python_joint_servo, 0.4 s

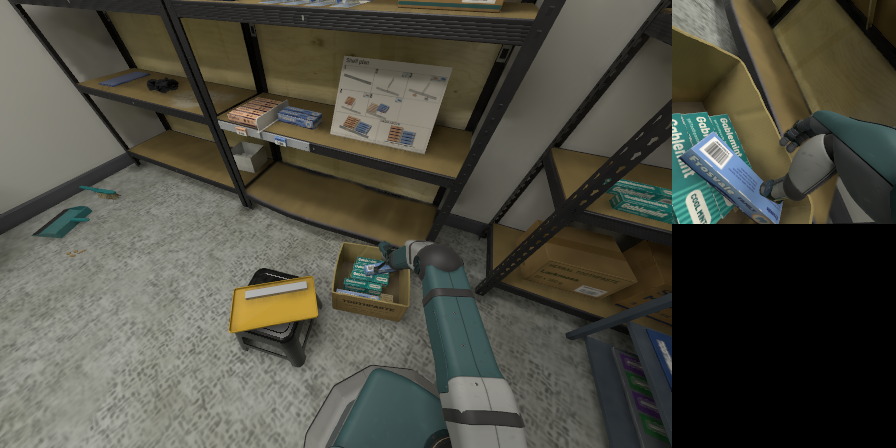R joints -33 78 74 -18 -16, 629 374 210, 24 -5 -97, 69 71 14, 58, tips 15 10 124, 21 83 125, 4 83 125. Torso joints 179. Base. Head 35 49. Camera 4 218 1129, 54 38 -75, 58 -81 0
arm.servo_j([-0.574, 1.363, 1.293, -0.322, -0.285])
arm.gripper.move(0.058)
arm.move_thumb(0.015, 0.010, 0.124)
arm.move_index(0.021, 0.083, 0.125)
arm.move_middle(0.004, 0.083, 0.125)
torso.move(0.179)
base.move(0.000, 0.000, 0.000)
head.move(0.618, 0.849)

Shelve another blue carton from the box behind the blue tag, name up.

arm.servo_j([-0.571, 1.463, 1.170, -0.238, -0.289])
arm.gripper.move(0.051)
arm.move_thumb(0.015, 0.015, 0.124)
arm.move_index(0.021, 0.079, 0.125)
arm.move_middle(0.004, 0.081, 0.125)
head.move(0.617, 0.849)
